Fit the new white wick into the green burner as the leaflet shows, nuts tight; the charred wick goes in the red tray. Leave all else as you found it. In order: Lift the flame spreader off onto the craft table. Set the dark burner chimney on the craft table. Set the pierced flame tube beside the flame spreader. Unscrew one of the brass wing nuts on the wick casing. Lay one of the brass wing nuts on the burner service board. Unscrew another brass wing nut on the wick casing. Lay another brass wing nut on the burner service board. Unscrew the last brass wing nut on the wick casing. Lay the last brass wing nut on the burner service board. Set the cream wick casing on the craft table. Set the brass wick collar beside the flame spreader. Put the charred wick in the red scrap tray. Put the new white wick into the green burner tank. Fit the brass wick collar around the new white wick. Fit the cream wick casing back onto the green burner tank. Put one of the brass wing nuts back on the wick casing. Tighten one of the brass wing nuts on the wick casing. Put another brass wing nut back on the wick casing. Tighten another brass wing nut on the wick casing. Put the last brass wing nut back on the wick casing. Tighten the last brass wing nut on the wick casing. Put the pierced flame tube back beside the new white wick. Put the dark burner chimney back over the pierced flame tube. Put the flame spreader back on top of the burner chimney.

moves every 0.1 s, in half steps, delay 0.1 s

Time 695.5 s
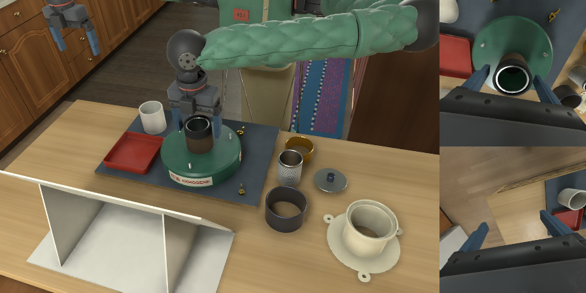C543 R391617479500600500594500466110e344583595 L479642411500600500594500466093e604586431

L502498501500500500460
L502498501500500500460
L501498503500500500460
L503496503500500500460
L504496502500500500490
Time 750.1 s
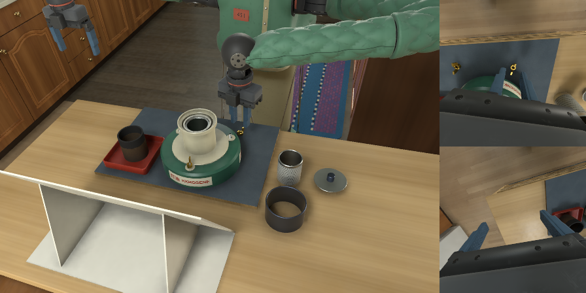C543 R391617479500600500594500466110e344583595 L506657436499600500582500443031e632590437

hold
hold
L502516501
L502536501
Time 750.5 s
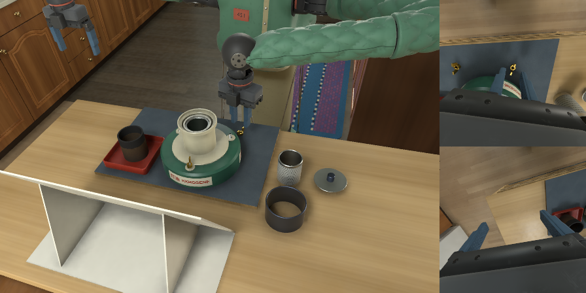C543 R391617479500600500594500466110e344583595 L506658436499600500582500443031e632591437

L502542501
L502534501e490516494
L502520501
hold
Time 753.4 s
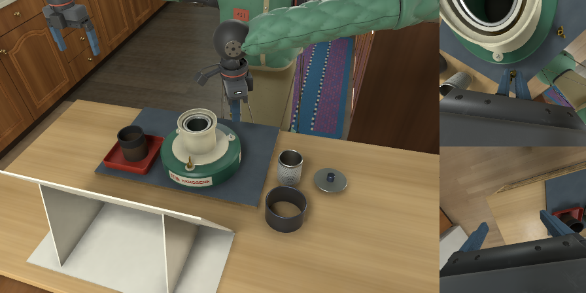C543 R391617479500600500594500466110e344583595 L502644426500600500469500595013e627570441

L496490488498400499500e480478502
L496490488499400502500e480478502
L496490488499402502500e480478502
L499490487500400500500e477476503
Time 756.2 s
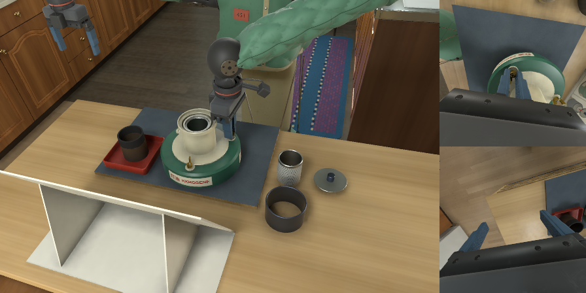C543 R391617479500600500594500466110e344583595 L499650417500600500460500408013e615553445

hold
L502500501500546500500
L502500501500594500500e501538481
L502498501500608500500
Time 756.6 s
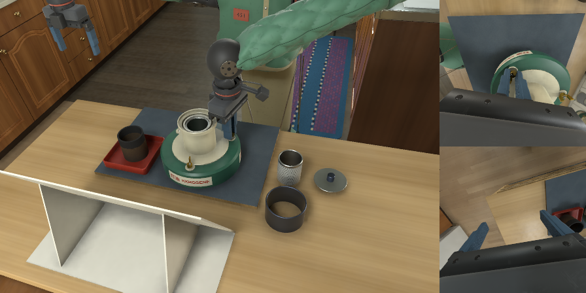C543 R391617479500600500594500466110e344583595 L499650417500600500431500428013e617557444

L502498501500608500500
L502498501499606502500e503540482
L502498501499596502517
L502498501500562500500
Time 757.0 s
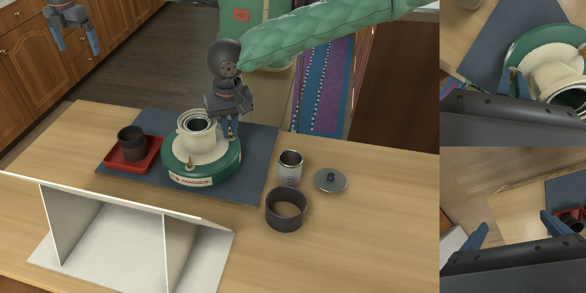C543 R391617479500600500594500466110e344583595 L499650417500600500401500489013e619562442

hold
hold
L503496503
hold
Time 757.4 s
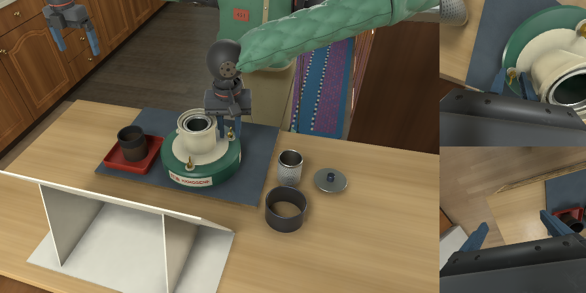C543 R391617479500600500594500466110e344583595 L498651417500600500400500507030e619565441

hold
hold
L508488512
L513482525
L516484524
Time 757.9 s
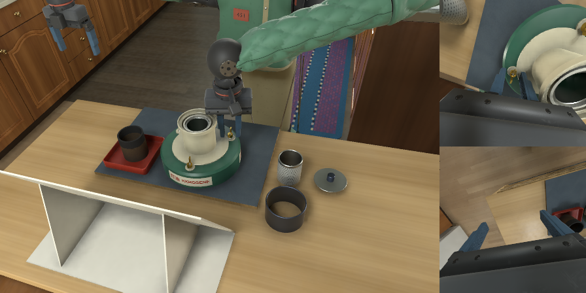C543 R391617479500600500594500466110e344583595 L499650418500600500400500507030e620564441

L519494517
L527498509
L532498500
L529498493
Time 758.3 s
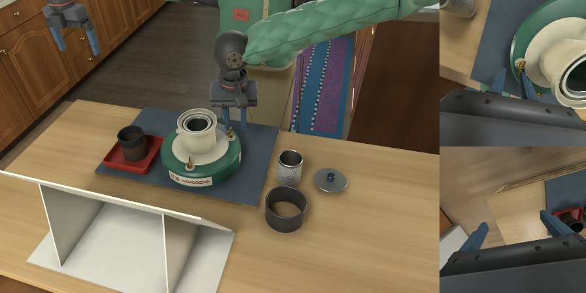C543 R391617479500600500594500466110e344583595 L504648421500600500400500507030e626564443

L522498483
L511498468e490508494
L501498455e480508490
L493498460e475510487
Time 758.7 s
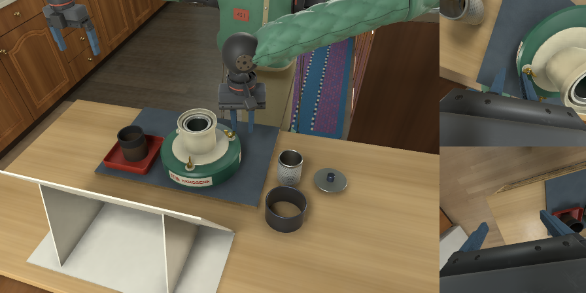C543 R391617479500600500594500466110e344583595 L507648416500600500400500507030e627565443

L487498475e470508488
L477498493e464504487
L471496501e462502488
L476496510
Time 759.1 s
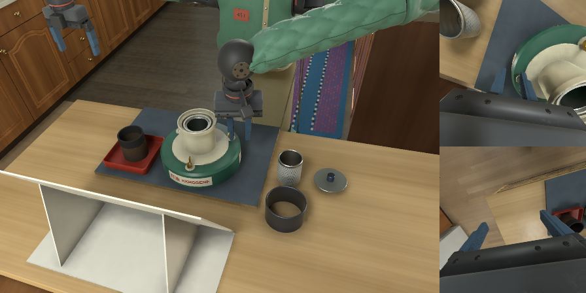C543 R391617479500600500594500466110e344583595 L503648412500600500400500507029e622565442

L483498521
L493498536
L503498549
L513496542
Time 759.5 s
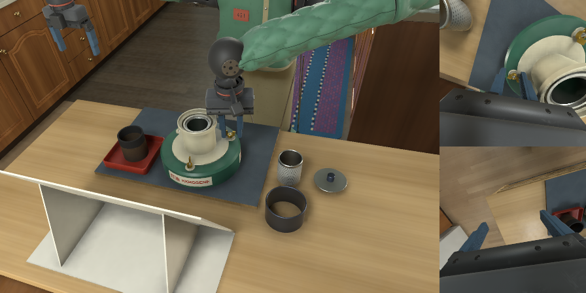C543 R391617479500600500594500466110e344583595 L500649415500600500400500507029e620564442

L519496523
L527498509
L532500500
L531500493
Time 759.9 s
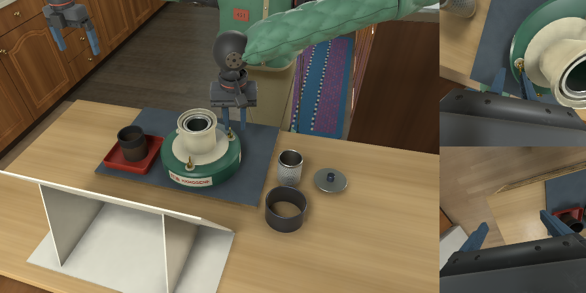C543 R391617479500600500594500466110e344583595 L503648421500600500400500507030e626564443

L522498483
L509496467e490506494
L501498455e480508490
L495498461e475510487
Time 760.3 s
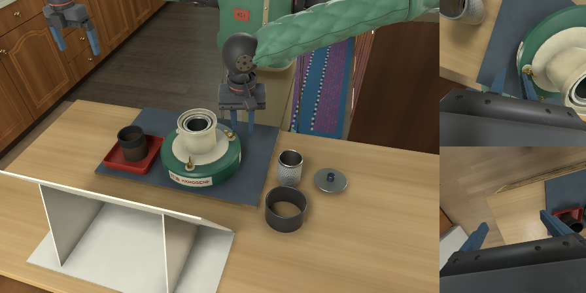C543 R391617479500600500594500466110e344583595 L507649416500600500400500507030e627565443

L488498478e470508488
L477498493e464504487
L471496501
L475496509
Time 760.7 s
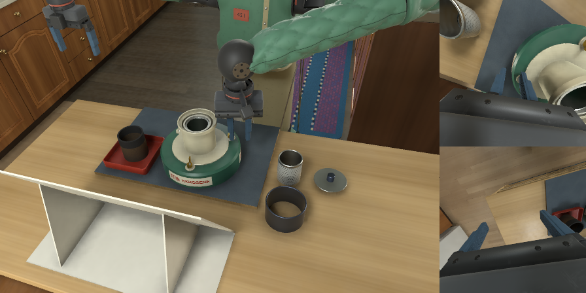C543 R391617479500600500594500466110e344583595 L503649412500600500400500507029e622565442

L483498519
L493498536
L503498549
L513496542
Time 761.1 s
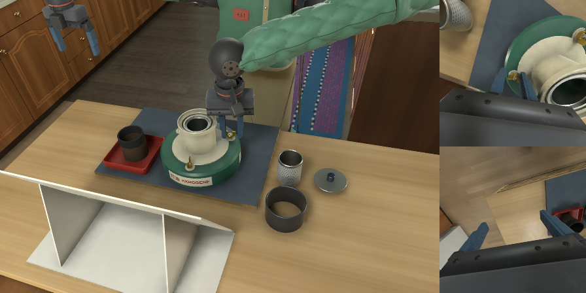C543 R391617479500600500594500466110e344583595 L500649415500600500400500507030e621564441

L518496525
L526498511
L532500500
L530498491
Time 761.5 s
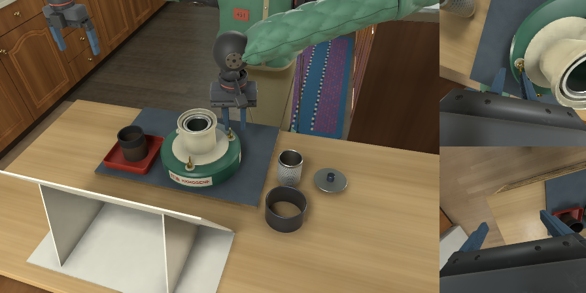C543 R391617479500600500594500466110e344583595 L504649421500600500400500507030e626564443

L524498484e504506500
L513496475
L503494471
L501484481
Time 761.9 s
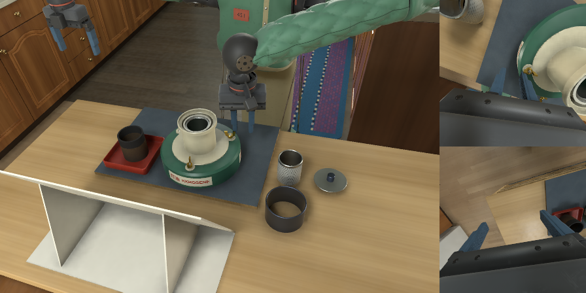C543 R391617479500600500594500466110e344583595 L507649417500600500400500507030e628565443

L499478497
L471482507
L444494509
L455518505
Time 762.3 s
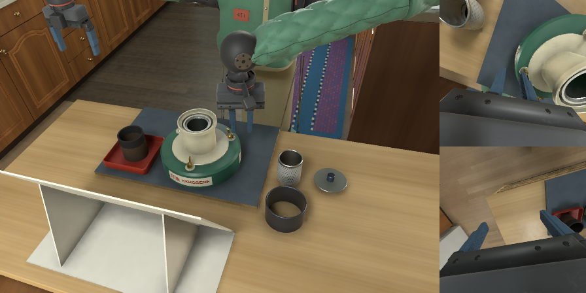C543 R391616479500600500594500466110e344583595 L503646417500600500400500507030e622563442

L484534502e469516485
L504526502
hold
hold
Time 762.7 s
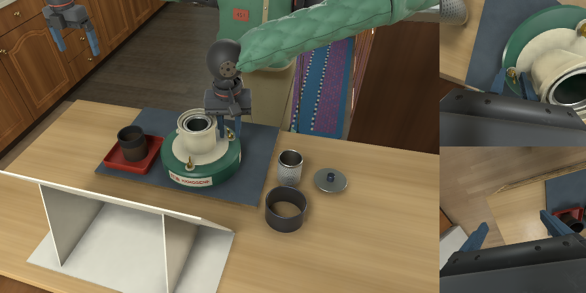C543 R391617479500600500594500466110e344583594 L499651417500600500400500507030e619565441

hold
L502496501500500500471
hold
hold
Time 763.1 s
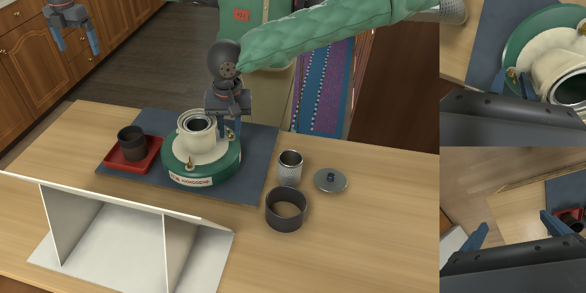C543 R391617479500600500594500466110e344583595 L498651417500600500400500507030e619565441

hold
hold
hold
L501498503499508502500
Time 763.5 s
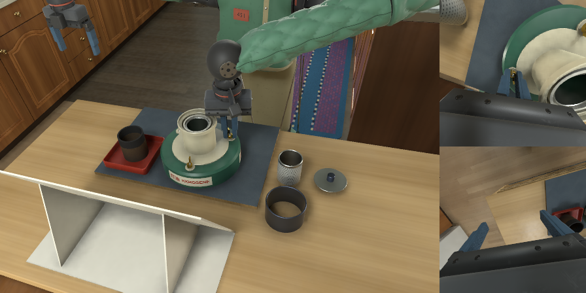C543 R391617479500600500594500466110e344583595 L499651417500600500400500507012e619565441

L501498503500548500500
L501498503500588500500e497532486
L501498503500604500500
L501498503500610500500e497536486
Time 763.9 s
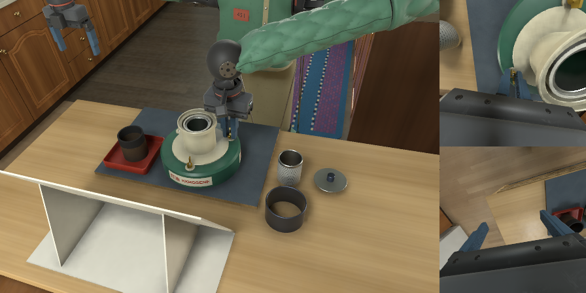C543 R391617479500600500594500466110e344583595 L499651417500600500418501557012e620569439

L501498503502612501500
L501498503502610501500e496534488
L501498503500610500500
L501498503500610500500e496532488
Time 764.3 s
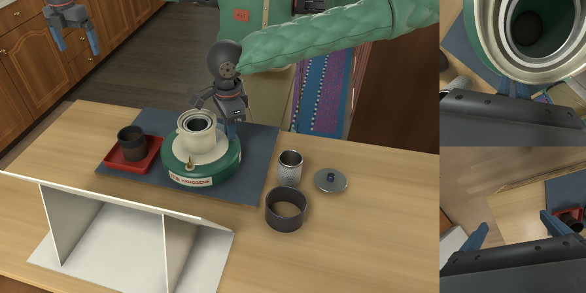C543 R391617479500600500594500466110e344583595 L499651417500600500488500599012e622575438

L501498503502610501500
L501498503502612501500e494530489
L501498503502610501500
L501498503502612501500e493528491
